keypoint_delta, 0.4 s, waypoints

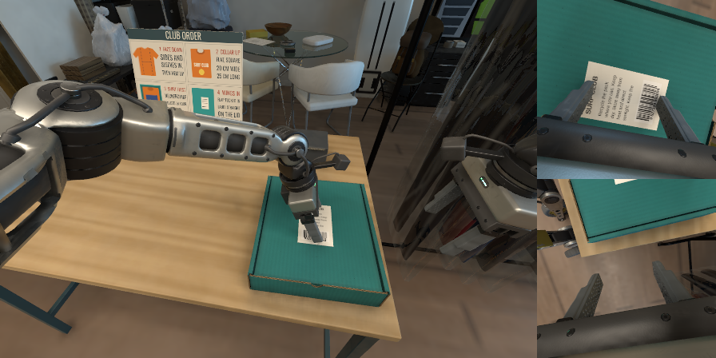R 289 322 240, -19 97 11, 14 -8 99, 70. L 109 429 339, 37 93 -5, -13 0 -99, 87. Base. Head 0 42. Camera 1308, 0 67 74, 100 0 0

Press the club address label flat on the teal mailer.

R500500500 L495488501499500496501501505 B500500500 E500501
